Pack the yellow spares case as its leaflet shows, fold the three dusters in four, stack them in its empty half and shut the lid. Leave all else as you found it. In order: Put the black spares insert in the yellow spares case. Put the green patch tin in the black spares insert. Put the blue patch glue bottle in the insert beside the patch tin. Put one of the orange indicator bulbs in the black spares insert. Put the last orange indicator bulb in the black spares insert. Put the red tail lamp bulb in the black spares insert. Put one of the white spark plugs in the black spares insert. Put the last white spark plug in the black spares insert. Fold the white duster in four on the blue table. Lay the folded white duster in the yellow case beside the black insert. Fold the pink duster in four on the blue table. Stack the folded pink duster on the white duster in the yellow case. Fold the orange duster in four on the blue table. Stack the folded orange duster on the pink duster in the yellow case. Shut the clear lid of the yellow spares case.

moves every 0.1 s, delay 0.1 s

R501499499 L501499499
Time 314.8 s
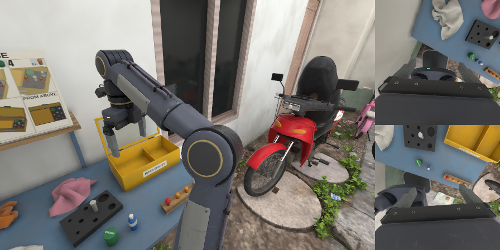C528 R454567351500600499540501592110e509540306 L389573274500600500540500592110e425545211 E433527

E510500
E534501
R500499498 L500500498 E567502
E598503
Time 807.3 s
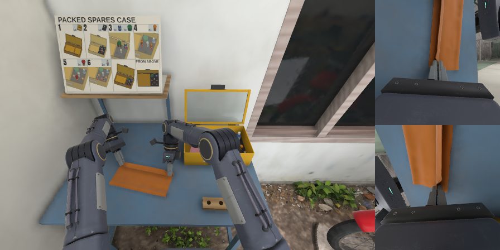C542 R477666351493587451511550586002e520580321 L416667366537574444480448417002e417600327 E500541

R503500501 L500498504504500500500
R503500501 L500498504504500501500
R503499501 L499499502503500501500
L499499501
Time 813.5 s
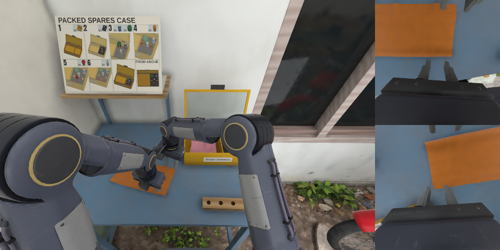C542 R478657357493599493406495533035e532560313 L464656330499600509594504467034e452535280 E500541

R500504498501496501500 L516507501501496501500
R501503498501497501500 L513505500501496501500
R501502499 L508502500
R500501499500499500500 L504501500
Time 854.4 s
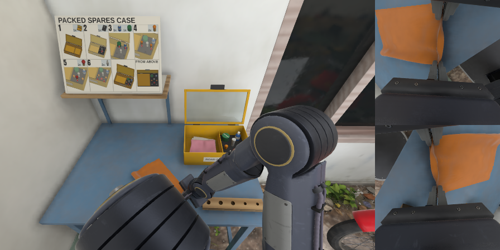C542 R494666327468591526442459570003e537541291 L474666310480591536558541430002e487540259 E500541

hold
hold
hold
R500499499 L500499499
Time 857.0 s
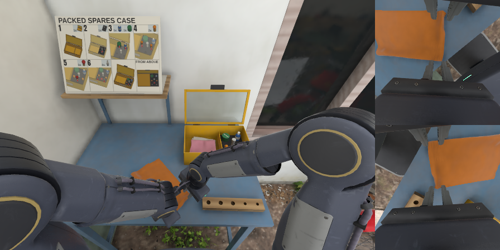C542 R497654323480597511438478575019e548536284 L477654306493597522562522425019e452530264 E500541

hold
R497498503500500499500 L497498503
R493497508499500499505 L493497508499500499505
R489496513498500499500 L489496512498500499500
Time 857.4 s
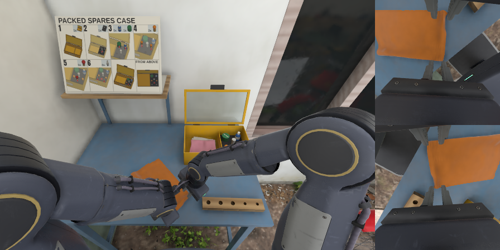C542 R496653325481597511438479575019e547537286 L475654308493597521562521424019e450530266 E500541

R486496516498500498508 L486495516498500499508
R485495517498500498500 L485494517498500498500
R485494516498500498510 L485495517498500498503
R485494517498500498500 L485495517498500498500
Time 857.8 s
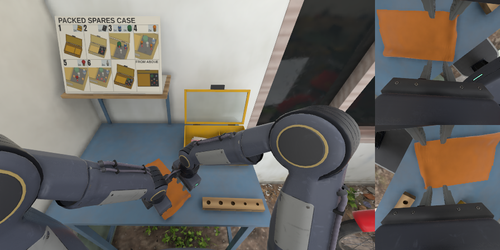C542 R490651333484598507437484576031e543540291 L469652316496598518563516424031e442531268 E500541

R485495517498500498503 L486495517498500499504
R485495518498500499500 L485494518498500499500
R486496517498500499500 L486495517498500498500
R485498517498500498500 L486498517498500498500
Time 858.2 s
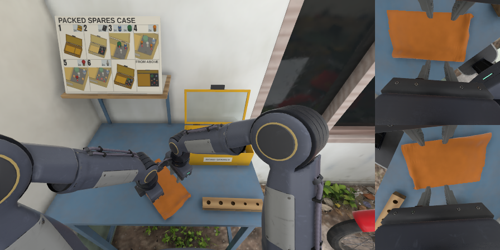C542 R483649341486599504437488576034e538544296 L462650323499599514563512423035e437532271 E500541

R484502517498500498500 L485502517498500498500
R485504517498501498500 L484504518498500498500
R485504517498501498500 L485503518498500498500
R485503517498500498500 L485503517498501499500
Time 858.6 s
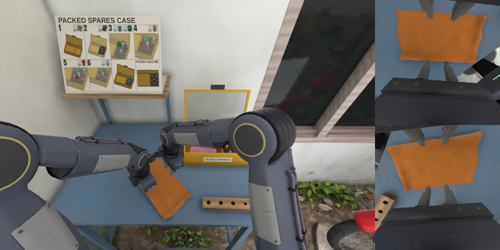C542 R476651348489599500437493577034e530550303 L456651332502599511563507423035e435534277 E500541

R486503517498500498500 L485504517498501499500
R485504518498501499500 L485504518498500498500
R485504518498501499500 L485503518498500498500
R485503518498500498500 L485503518498500498500
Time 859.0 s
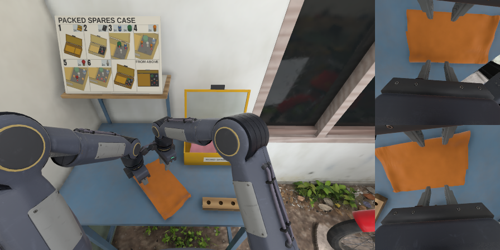C542 R469653357492600496437498578034e524559309 L449653340504600507563503422035e433537283 E500541

R485503517498500498500 L485503517498500498500
R485504518498501498500 L484503517498500498500
R485504518498501498500 L485503518498501498500
R485503518498500498500 L485503518498501498500
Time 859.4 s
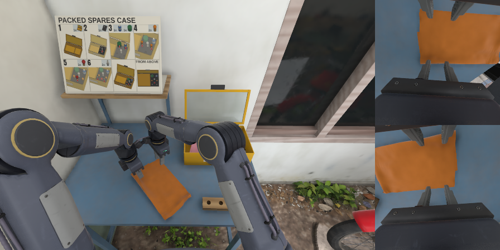C542 R463655365495600493438503578034e515570314 L442655348508600503562498422035e430541290 E500541

R486503516498500498500 L486503517498500498500
R489503512 L490502513498500499500
R494501507 L494501508
R498499503500500500500 L498500503
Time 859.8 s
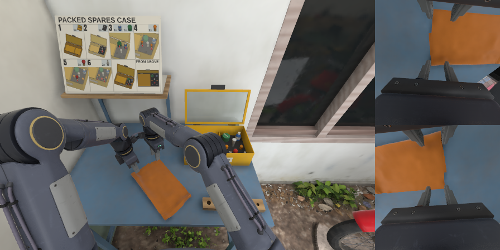C542 R458656370497600490438506578034e509582317 L437656354510600500562494422035e428545295 E500541

L500499500
hold
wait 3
R502499499
L501498499
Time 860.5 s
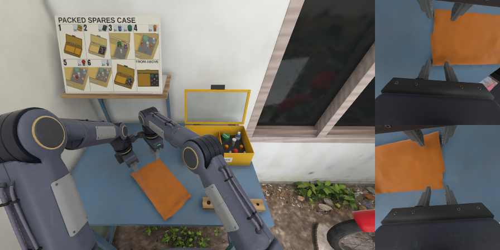C542 R457656371498599490438506578034e508583317 L437656354510600500562494422035e428545295 E500541

hold
hold
hold
R504499496500503500500 L502499501500503500500
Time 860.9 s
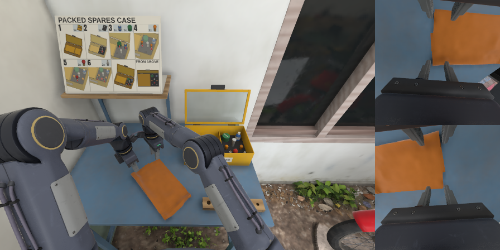C542 R458656371498599490438506578034e508583317 L437656354510600501562494422035e428545295 E500541

R509498491500506500500 L503498503500506500500
R514497487500509500500 L504498504500509500500
R517496484500512500500 L504498504500512500500
R518496483500513500500 L504497505500513500500
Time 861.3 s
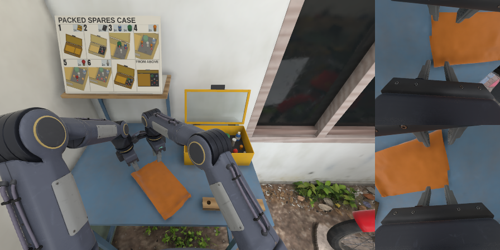C542 R463655366496599491449506586034e514573315 L438655356510600499551494414035e427546297 E500541

R518496482500513500500 L505497505500513500500
R518496482500513500500 L504497506500513500500
R518496482500513500500 L504497506500513500500
R517497483500513500500e510480487 L504498506500512500500
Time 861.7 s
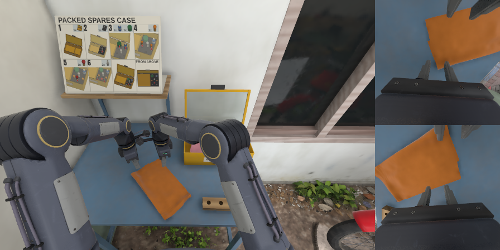C542 R470654359495600492467506594034e521562310 L439654359510599497532494406035e427548299 E500541

R518496482500513500497e509481487 L504498506500513500497
R518496482500513500500e511482487 L504497506501513500500
R517497483500513500500e511485488 L505497505501513500500
R515499484499514500500e508487489 L508499505500514500500
